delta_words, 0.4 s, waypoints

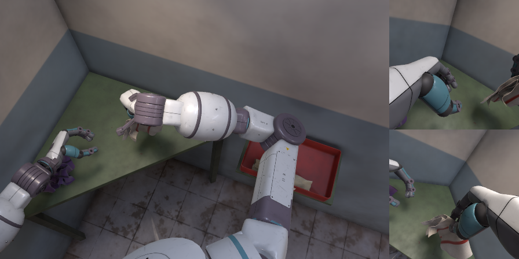R -203 1022 533, 0 100 1, -51 -1 86, 0, tips 22 50 152, 30 71 154, 6 70 154. L -380 1112 474, 71 64 30, 39 -1 -92, 34, tips 22 -31 153, 30 -86 154, 6 -85 154. Base. Camera 1286, 0 90 43, 100 0 0

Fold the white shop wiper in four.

R right 1t502522491i499485494m500493497 L right 44 down 12 away 5 tipaway 0 close 5t500497500i500503500m500502500 B500500500
